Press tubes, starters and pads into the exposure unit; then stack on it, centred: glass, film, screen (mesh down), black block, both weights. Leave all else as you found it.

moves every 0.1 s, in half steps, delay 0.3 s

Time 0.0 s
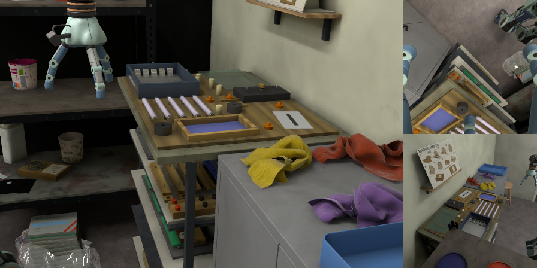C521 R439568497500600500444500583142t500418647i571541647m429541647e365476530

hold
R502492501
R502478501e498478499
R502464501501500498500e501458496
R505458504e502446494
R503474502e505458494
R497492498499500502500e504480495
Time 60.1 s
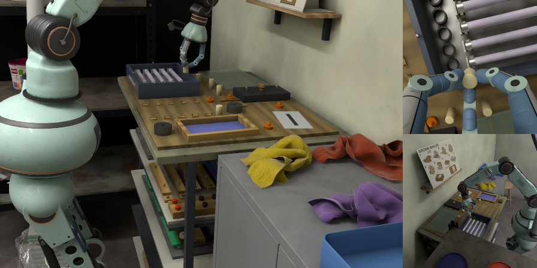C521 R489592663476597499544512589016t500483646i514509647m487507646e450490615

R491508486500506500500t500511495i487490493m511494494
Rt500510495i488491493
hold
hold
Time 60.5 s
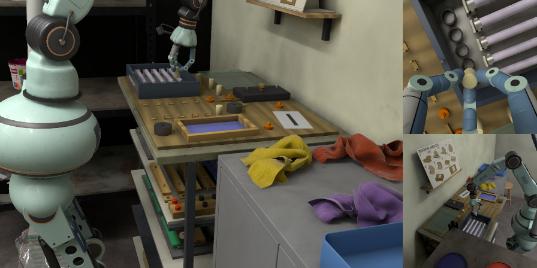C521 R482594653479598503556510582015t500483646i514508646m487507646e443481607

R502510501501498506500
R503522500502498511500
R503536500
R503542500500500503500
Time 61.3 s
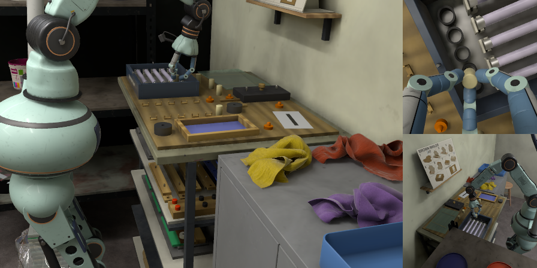C521 R482602653473596503555513582016t500483646i514508647m487507646e448485609

R500510500
hold
hold
Ri488490493m510494495
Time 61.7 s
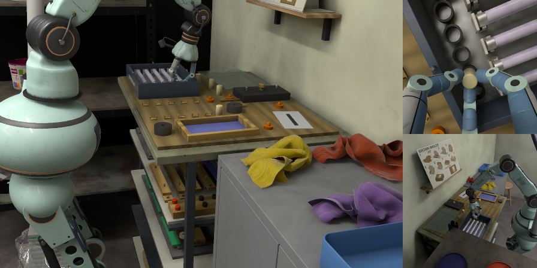C521 R483606653473596503555513582016t500483646i514508647m487507646e450487611

Rt500508497i491492495m508495496
Rt500503499i497497499m503498499
Rt500499500i501501500m499501500
Rt500497500i503502500m497502500
Rt500495499i504503499m496503499
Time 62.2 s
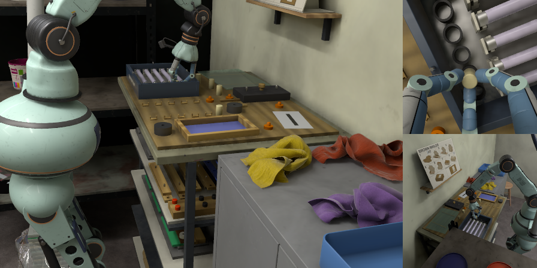C521 R483607653473596503555513582016t500483647i514508647m487507646e450487611

Rt500491500i508504500m491505500
Rt500494500i506503500m493504501
hold
hold
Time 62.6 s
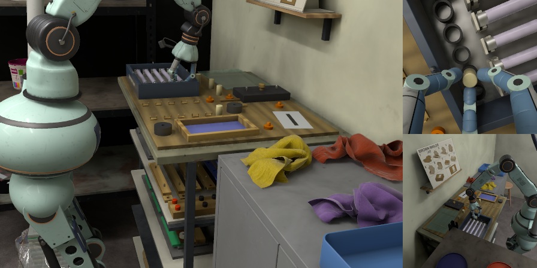C521 R483607653473596503555513582024t500479646i517510647m484509646e450487611

Rt500498501
R498498499
R498482499t500497501
R503466500
R523454502499502494500t500499500
R548454503497502490500t500501500
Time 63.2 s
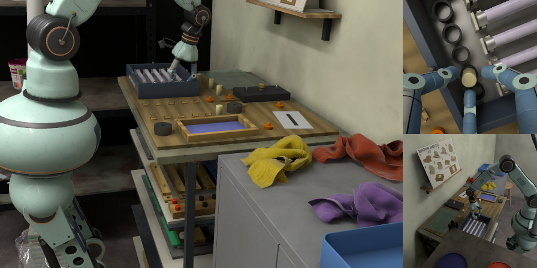C521 R482606653473596503555513582035t500475647i523513647m478513647e450487611

R571474505498502486500
R587498507497502483500
R591508507497504483500
R591508507497504480500
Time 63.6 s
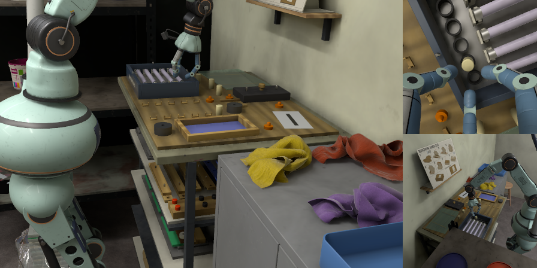C521 R487598653477597503557511582036t500473647i523513647m478513647e447484609

R587508507497502480500
R582508506499502482500
R564512505499502484500
R539512504500502490500
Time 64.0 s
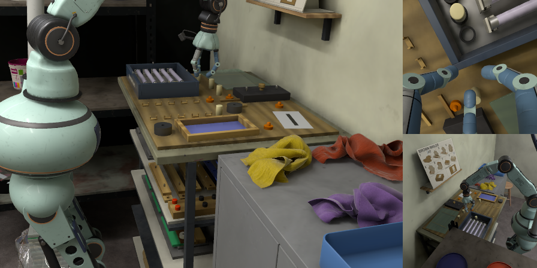C521 R505598654487599501559506580036t500474647i523513647m478513647e454490611

R516508502
hold
hold
hold
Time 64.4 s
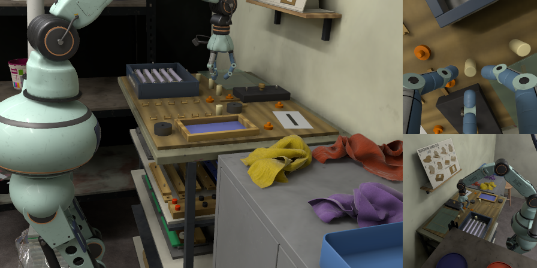C521 R521600656499600500561500579036t500474647i523513647m478513647e459496612

R500516500
R500534500
R500542500
R498538499498500499500
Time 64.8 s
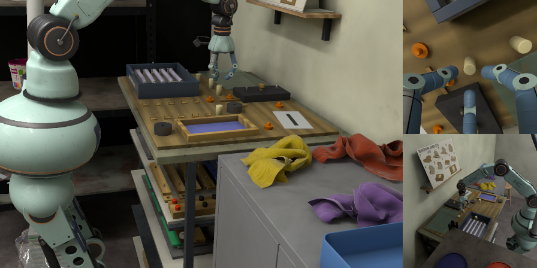C521 R522601655500600500561500579036t500474647i523513647m478513647e459496612

R500522500
hold
R500500500
hold
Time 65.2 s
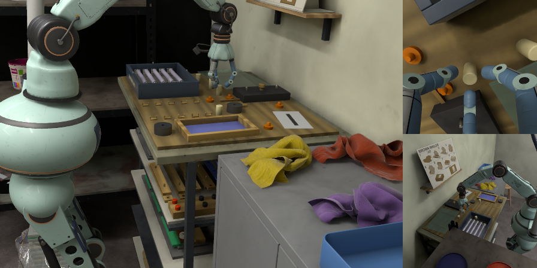C521 R522607655500600500561500579036t500474647i523513647m478513647e461499614

Rt500506500i495497500m505497500
hold
Rt500506500i495497500
Rt500506500i495497500m505497500
Rt500506500i495497500m505497500
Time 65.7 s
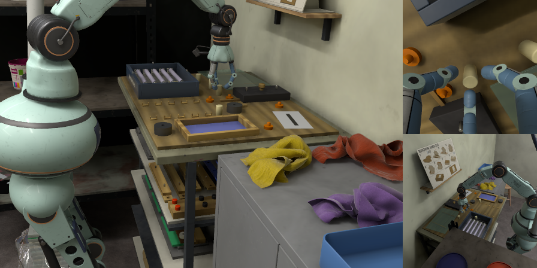C521 R522609655500600500561500579035t500474647i523513647m478513647e461500614

Rt500506500i495497500m505497500
Ri495497499
Rt500506497i493496496m507496496
Rt500511494i486492492m514492492
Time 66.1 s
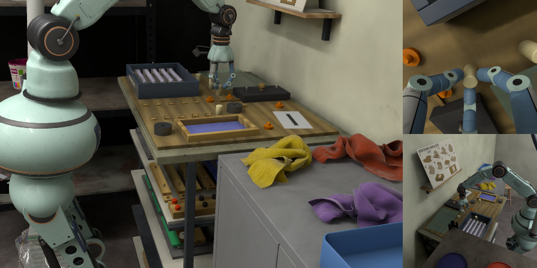C521 R522609655500600500561500579019t500483647i516509647m485509647e461500614

Rt500515491i481489488m519489488
R500496500
R500478500t500514493
R493458500500502500500
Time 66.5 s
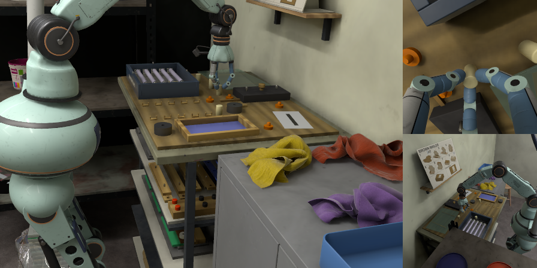C521 R522609655500600500561500579015t500485647i514508647m486508647e461500614

R464444501500508500500t500513493
R434438502500514500500
R414442499500518500500
R404452499500520500500
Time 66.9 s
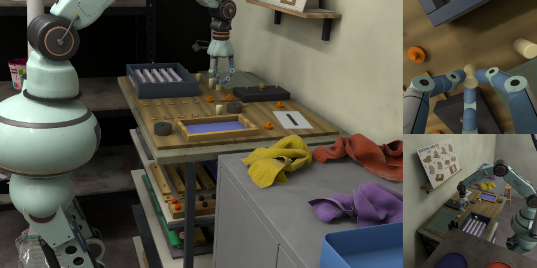C521 R520603655500600500562500578015t500486646i514508647m487508647e459497613

R401464499499520502500
R408478500500518503500
R436506500500514503500
R470528500
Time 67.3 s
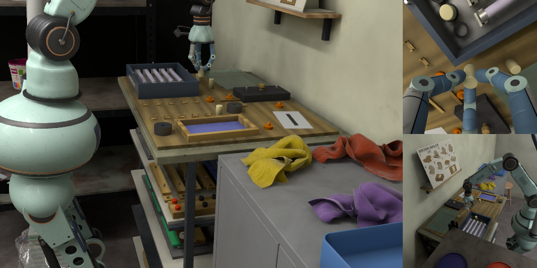C521 R501592655501600500572499569015t500486646i514508647m487508647e446484609

R493524500499502502500
R500510500
hold
hold
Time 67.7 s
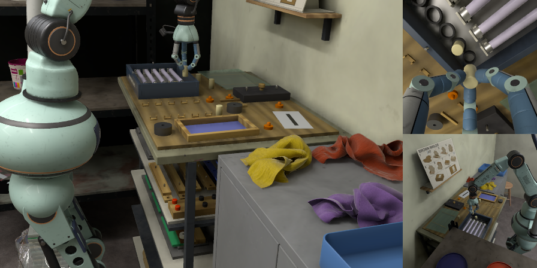C521 R490593655500600500578500563015t500486646i514508647m487508647e439479607

R500514497503500500500
R498528496504500498500
R498538496
R500538497
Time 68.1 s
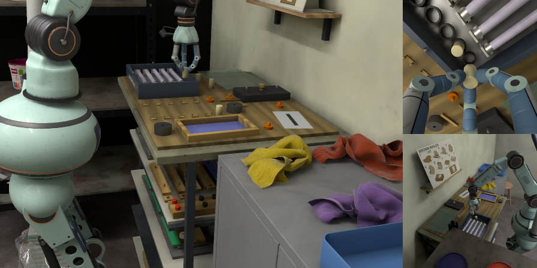C521 R490594655500600500578500563015t500486646i514508647m487508647e439479608

R500532500
R500524500
R500518500
R500514500
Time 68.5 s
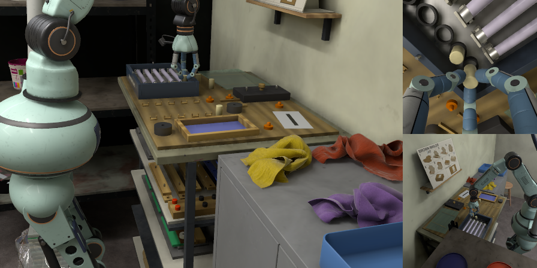C521 R489602655501600501578498563015t500486646i514508647m487508647e441481609

R500508500
hold
R500500500
hold
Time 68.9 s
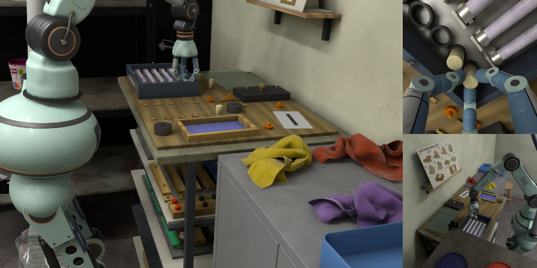C521 R489606655501600501578498563015t500486646i514508647m487508647e443483611

Rt500510495i486492492m514492492
Rt500503499i495497498m505497498
Rt500499500i501501500m499501500
Rt500497500i503502500m497502500
Rt500495500i504503500m496503500
Rt500490499i508505499m491505499
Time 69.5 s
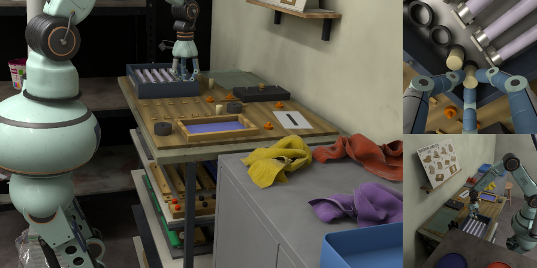C521 R489606655501600501578498563016t500485647i515508647m486508647e443483611

Rt500492500i506504500m489506500
Ri504502500m489506500
Rm490505501
Rt500498501m490505502
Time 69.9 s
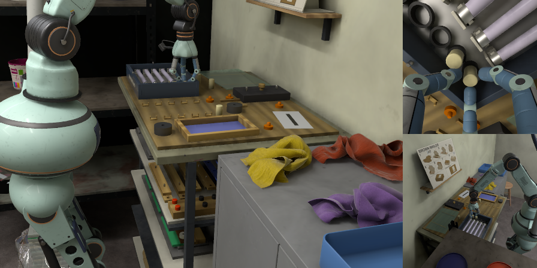C521 R489606655501600501578498563028t500477646i520512647m483510645e443483611

Rm490505503
Rm490505503
R503498500m490505503
R503484500500502500500t500498501m489505504
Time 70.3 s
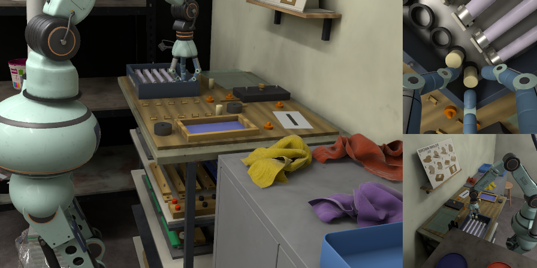C521 R489606655501600501578498563034t500475646i523513647m480512644e443483611

R508466503t500498500
R526462522500500500500
R550468544500498500500t500500499m501500500
R568486560499498502500t500501500m506497499
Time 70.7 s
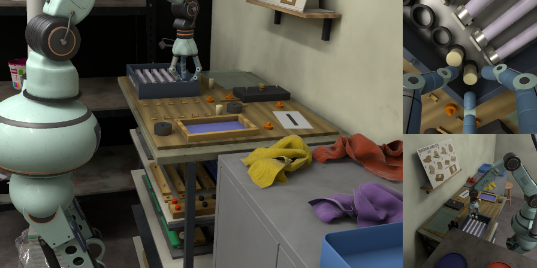C521 R490603655501600501578498563040t500474647i523513647m473515647e443482610

R574500564499498502500m508496498
R576504566
R569504561500498500500
R551510545
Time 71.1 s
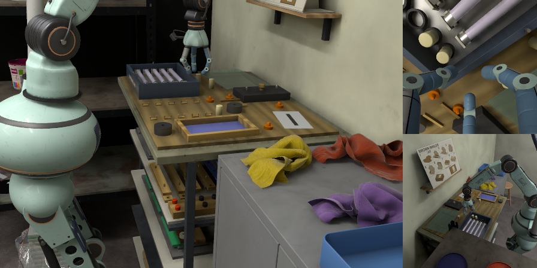C521 R501598665501600501577499563040t500473647i523513647m473515648e446486614

R530516527
R513510512
hold
R500500500500500500500
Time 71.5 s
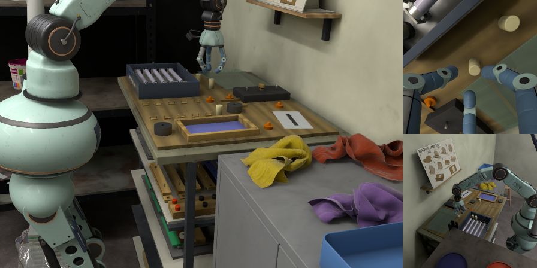C521 R514600676500600500577500564036t500474647i523513647m477513647e455500622

hold
hold
R500518500
R498534499
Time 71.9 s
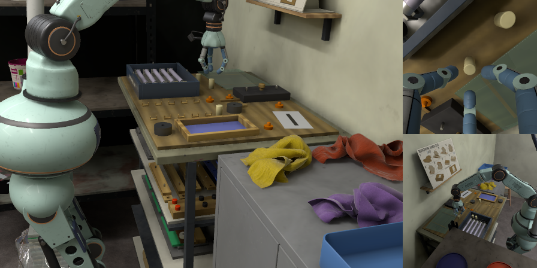C521 R515600677500600500577500564036t500474647i523513647m477513647e457502623

R500542500
R502536501
R500524500
hold
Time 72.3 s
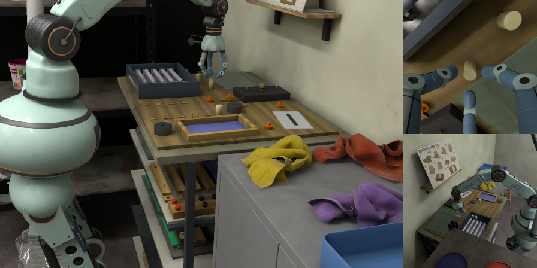C521 R515605677500600500577500564036t500474647i523513647m477513647e457503624

hold
hold
Rt500506500i495497500m504498500
hold
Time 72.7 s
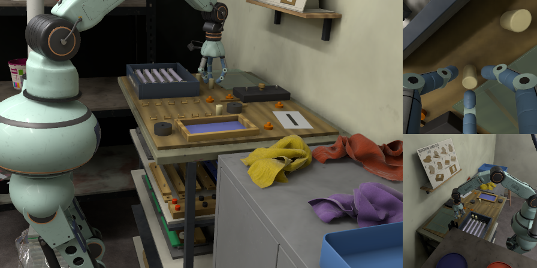C521 R515609677500600500577500564036t500474647i523513647m477513647e459506625

Rt500506500m504498500
Rt500506500i495497500m505497500
Rt500506500i495497500
Rt500506500i495497500m504497500
Rt500506500i495497500m505497500
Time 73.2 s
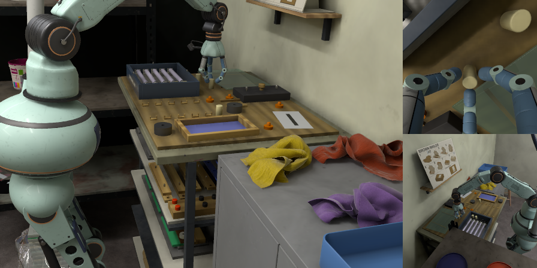C521 R515609677500600500577500564027t500480647i518511647m481511647e459506625

Rt500503498i496498498m503498498
Rt500508495i490494494m510495494
Rt500513492i484490489m516491490
R500490500t500514493i482489489m518490490
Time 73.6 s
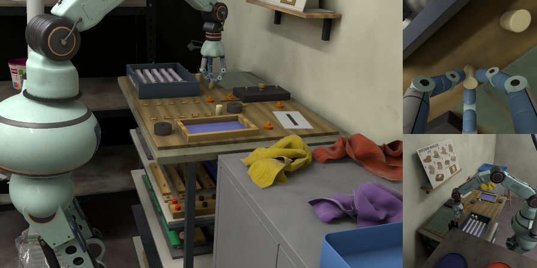C521 R515609677500600500577500564018t500485648i515509648m484509647e459506625

R500470500
R494446495i483490490
R479426487
R458430472
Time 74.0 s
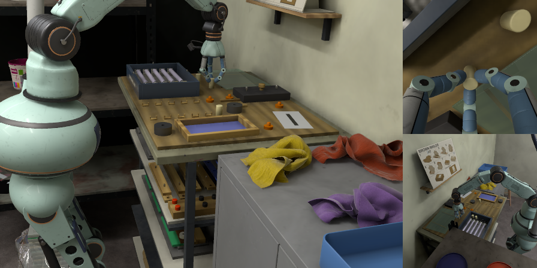C521 R515609677500600500577500564015t500486646i513508646m485508646e458505625

R435456457
R419474448500502500500
R414482445
R413484443
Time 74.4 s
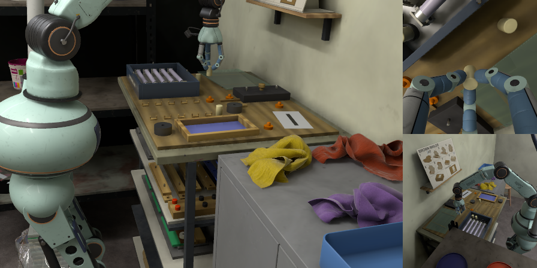C521 R510595674500600500577500564015t500486646i513508646m485508646e453495620

R413486443499502502500
R416490446
R419498448
R434512459
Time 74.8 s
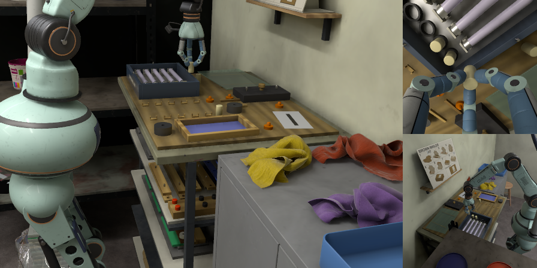C521 R492591662501600501577499564015t500486646i513508646m485508646e440481610

R463526476
R489528492
hold
R500504500
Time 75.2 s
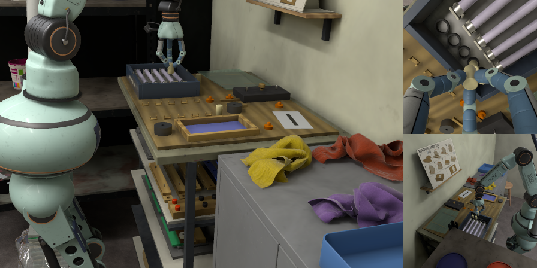C521 R475590651501600501578499563015t500486646i513508646m485508646e429472602

hold
hold
R500514500
R500530497501500498500
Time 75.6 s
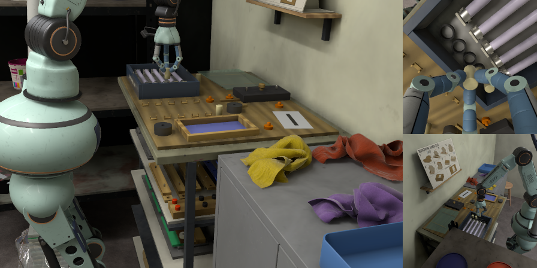C521 R474594650500600500578500563015t500486646i513508646m485508646e430473602

R501538498
R500538500
R498532499
R500522500
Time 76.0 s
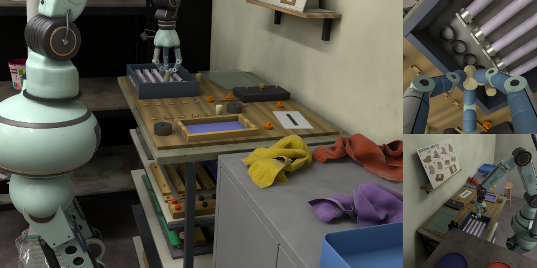C521 R473597650501600501578499563015t500486646i513508646m485508646e431474604

R500518500
R500516500
hold
hold
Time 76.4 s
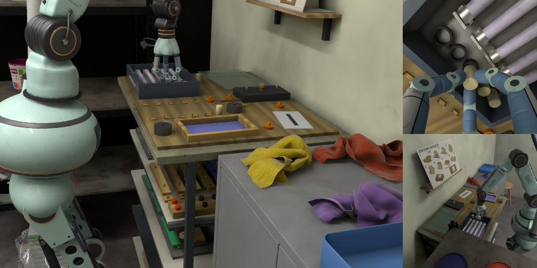C521 R473604650501600501578499563015t500486646i513508646m485508646e434476607

Rt500510495i487493493m513493493
Rt500503499i495497498m505497498
Rt500499500i501500500m499500500
Rt500497500i503502500m497502500
Rt500495500i504503500m495503500
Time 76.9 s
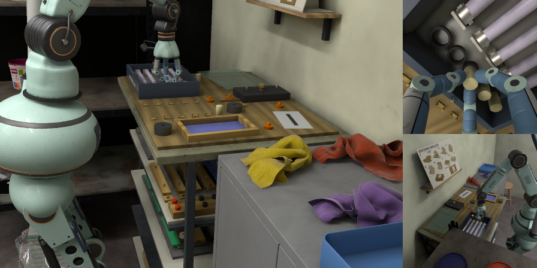C521 R473606650501600501578499563015t500486646i513508646m485509646e435477608

Rt500489499i508505499m490505500
Rt500491500i507505500m488506501
Ri505503500m487507501
Ri502501500m487506502
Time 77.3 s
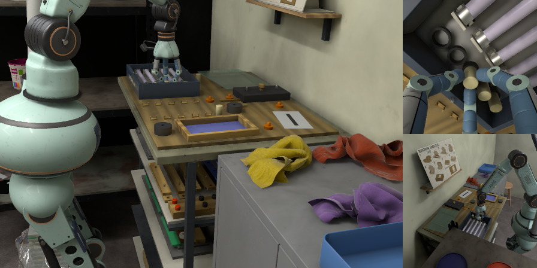C521 R473606650501600501578499563020t500483646i517509647m485509646e435477608

Rm488505502
R503500500m488504502
R503484500m488504503
R506468505
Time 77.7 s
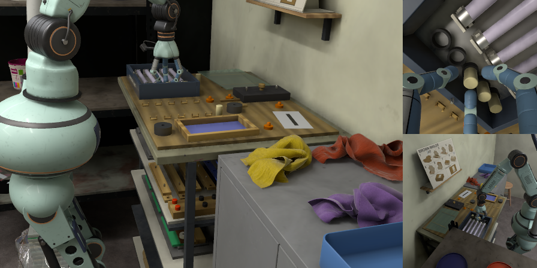C521 R473606650501600501578499563035t500474646i523513646m479514645e435477608

R522464531502494501500m493501502
R538472560500488500500m504497500
R548484580500484500500m509496499
R552490585500482500500m509496499
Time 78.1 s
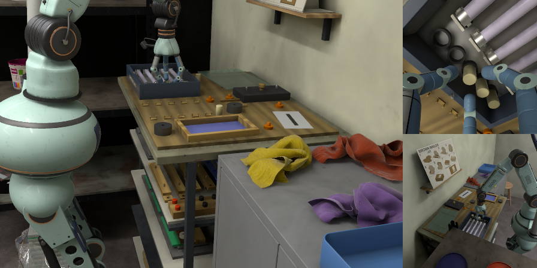C521 R474603650501600501578499563042t500474646i523513646m469517647e434476606

R551492582500482500500
R551492582500482500500
R550492584500484500500
R551494582500484500500m501500500
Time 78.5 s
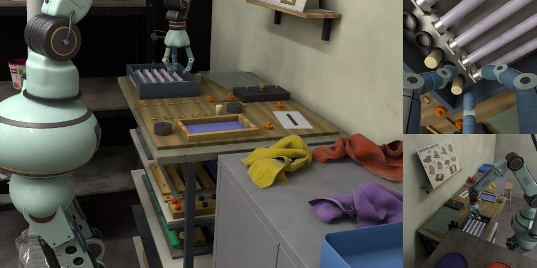C521 R483598666501600501570499571039t500474646i523513646m474514647e439481614

R551498582500482500500
R546504573501484498500
R531516550501490498500
R515526523
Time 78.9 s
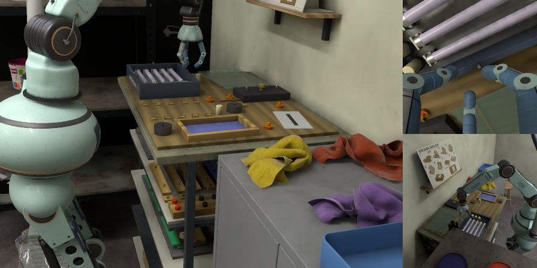C521 R494596684500600500560500580037t500474646i523513646m477513647e446493625

R505520506
R502508501
hold
hold
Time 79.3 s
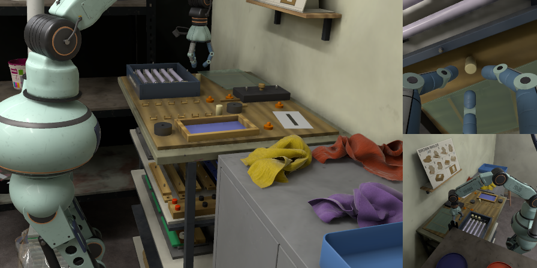C521 R501599695500600500554501584037t500474646i523513646m477513647e451505632

R500516500500498500500
R501534498
R501542498
R500538500
